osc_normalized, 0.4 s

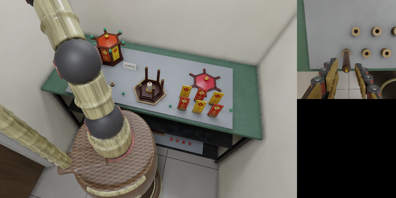R 537 178 165, 0 0 -100, -39 -92 0, 33. Base. Camera -259 -82 1039, 52 -11 -84, -19 -98 2

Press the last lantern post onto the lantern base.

[0.004, -0.001, -0.160, -0.003, 0.003, 0.002, 0.65, 0.000, 0.000, 0.000]
